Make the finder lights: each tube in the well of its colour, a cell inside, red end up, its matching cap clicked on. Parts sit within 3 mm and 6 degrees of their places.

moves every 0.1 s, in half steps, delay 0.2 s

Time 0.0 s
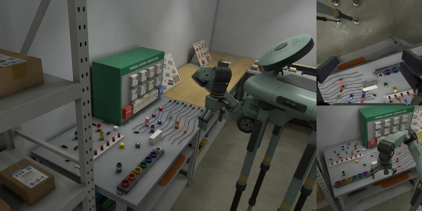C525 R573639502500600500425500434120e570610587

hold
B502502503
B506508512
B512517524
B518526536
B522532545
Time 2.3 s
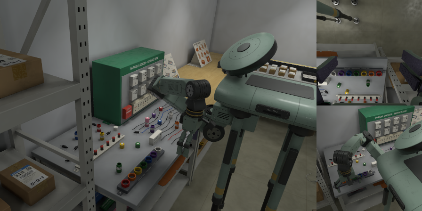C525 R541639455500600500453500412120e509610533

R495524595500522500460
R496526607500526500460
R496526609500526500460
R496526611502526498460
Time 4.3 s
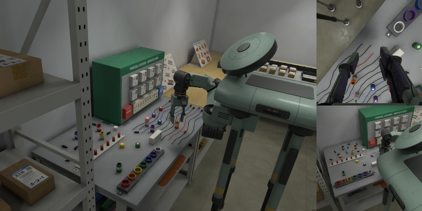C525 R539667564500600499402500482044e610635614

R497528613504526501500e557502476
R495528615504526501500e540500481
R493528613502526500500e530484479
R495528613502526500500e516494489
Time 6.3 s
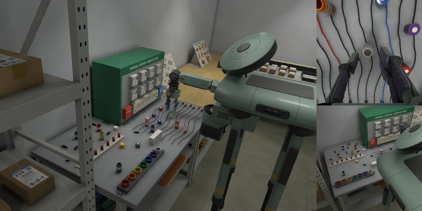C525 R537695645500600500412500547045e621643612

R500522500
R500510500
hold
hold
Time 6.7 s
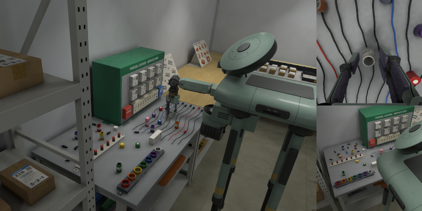C525 R537703645500600500412500547031e621646612

hold
hold
hold
R500480500
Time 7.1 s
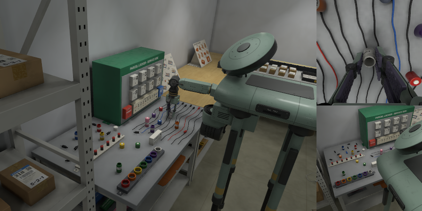C525 R537703645500600500412500547025e621646612

R499460496
R493442470
R489436441
R483446416
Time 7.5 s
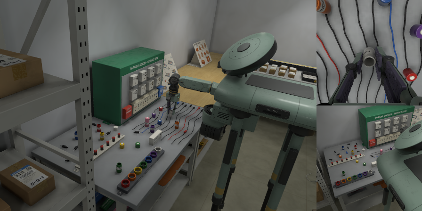C525 R537696643500600500412500547025e621642611

R482464401
R479476392
R479482392
R478486390
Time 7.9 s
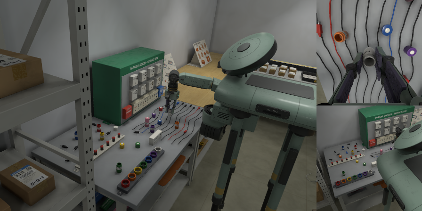C525 R532686620500600501412500547025e622635609

R478490390
R476494386
R476496388
R476498388
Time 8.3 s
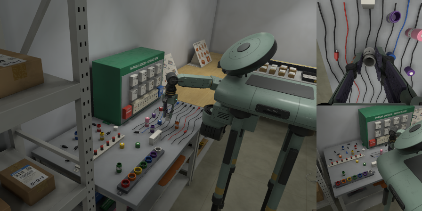C525 R527684596500600501412500547025e617630610

R478500390e440496517
R478502390e429500519
R476504388e415504521
R476506386e401502518
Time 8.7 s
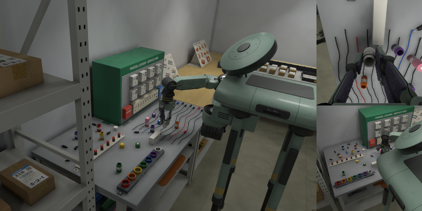C525 R522684573500600501412500547025e605627612

R476510386e387510516
R478514390e381506506
R479518392e374510497
R482522411e387518493
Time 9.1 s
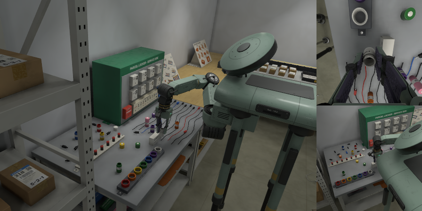C525 R518686552500600501412500547025e582628615

R486526434e416514491
R492518466
R498508487
hold
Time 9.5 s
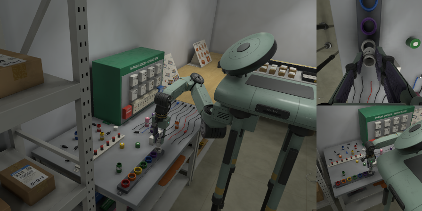C525 R515690537500600500412500547025e564629613

hold
R500510502
R500522502
R500532502
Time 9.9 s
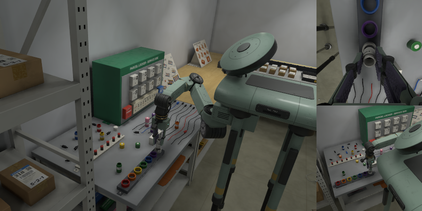C525 R515691537500600500412500547025e564630614

R500536500
R500524500
hold
hold
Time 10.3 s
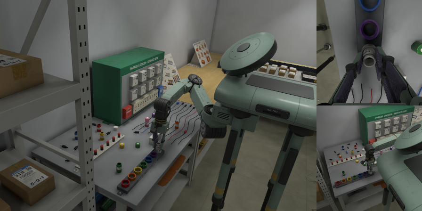C525 R515698538500600500412500547025e563632614

R500500502500500500513
hold
hold
hold
hold
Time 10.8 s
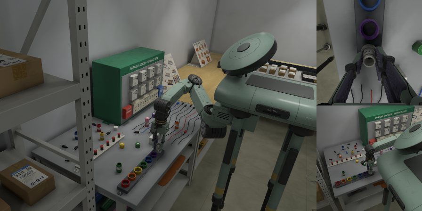C525 R515698538500600500412500547033e563632614

hold
R500494500
R500468500
R499442504
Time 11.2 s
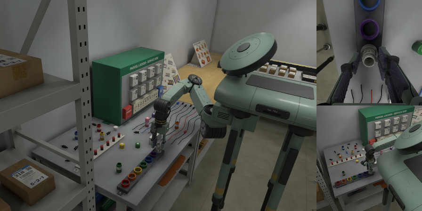C525 R515697538500600500412500547038e563632614

R496444532
R490464563500500500506
R484484587
R482492598
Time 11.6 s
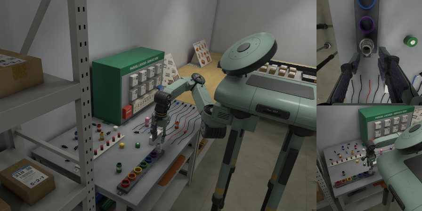C525 R514687544500600500412500547039e570631615

R483498603
R483502603
R481506602
R481508600
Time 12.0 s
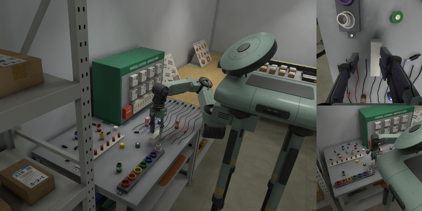C525 R510686566500600499412500547044e583638619

R481512602
R482518598
R485522581
R491524559
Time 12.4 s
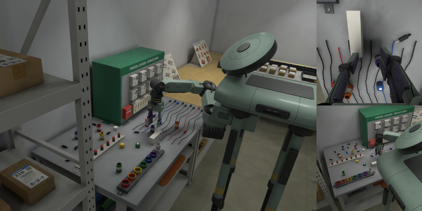C525 R507689587500600499412500547044e590643620

R496516532
R498506510
hold
hold
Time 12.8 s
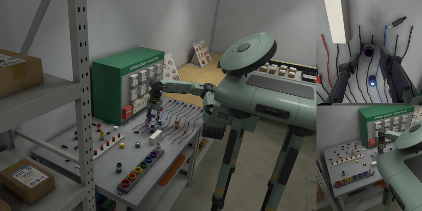C525 R506692595500600500412500547044e591646620

R498524498
R498548498
R498552498
R500538498500500500477
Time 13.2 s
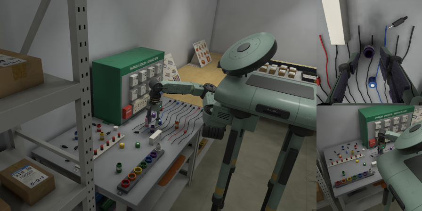C525 R505697595500600500412500547044e591648620

R502522498
R500510500
R500502502
R500500500
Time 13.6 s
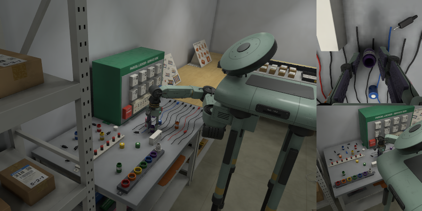C525 R505703594500600500412500547031e592651621

hold
hold
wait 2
R500480500
R501458496
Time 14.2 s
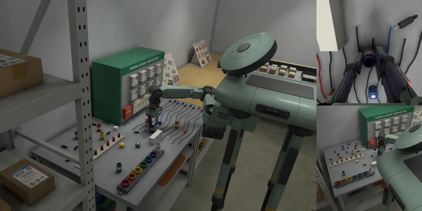C525 R505703594500600500412500547025e592651621

R500438476
R501428449
R504434421
R506446403
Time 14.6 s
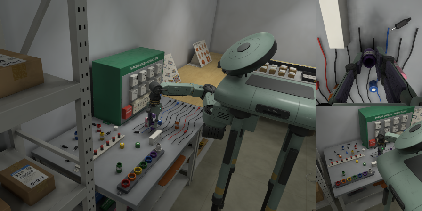C525 R506693591500600500412500547025e590644620

R506460393
R506470389
R507480385
R507486387
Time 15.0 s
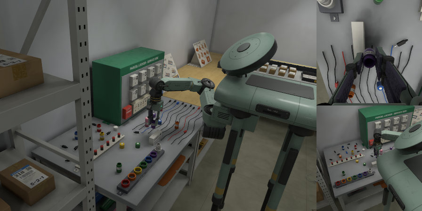C525 R507681567500600501412499547025e580635618

R507494383
R507504383
R507520387e405492472
R505534395e397516473
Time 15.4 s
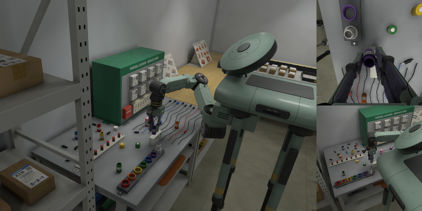C525 R508679546500600501412500547025e565626613

R502550423e419520477
R502556454498500500500
R502536480
hold
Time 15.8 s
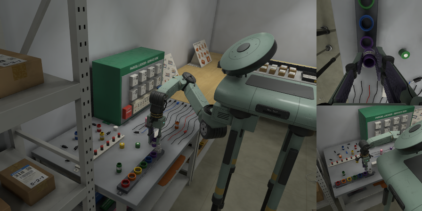C525 R509687527500600501412500547025e548628608

hold
R500500500
R500502500
R498510500
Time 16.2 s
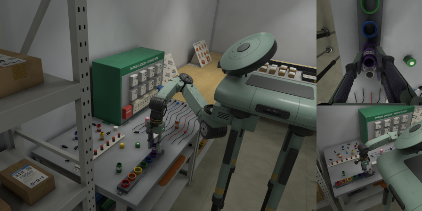C525 R509690526500600500412500547025e547629608

R498520500
R498532500
R500538500
R500524500
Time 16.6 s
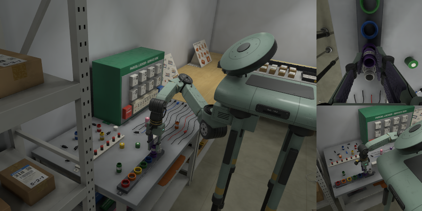C525 R509695526500600500412500547025e547630608

R500508500
hold
hold
R500502500500500500513
hold
